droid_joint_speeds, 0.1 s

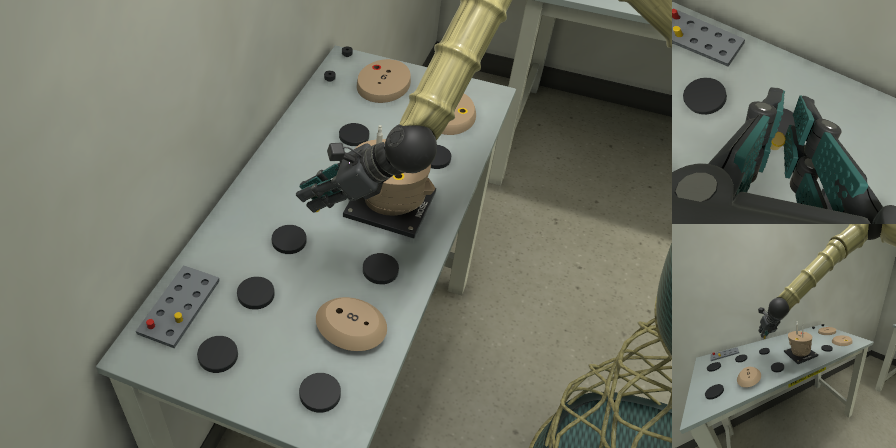R joints 124 16 46 111 52 51 112, 826 25 964, 75 6 -66, 6 -100 -1, 13. Torso joints 598. Base. Camera 483 945 1932, 21 -65 -73, -95 -31 0

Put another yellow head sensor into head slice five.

[0.20, 0.09, 0.03, 0.43, 0.37, 0.76, 0.66, 1.00, 0.000, 0.000, 0.000, 0.00]
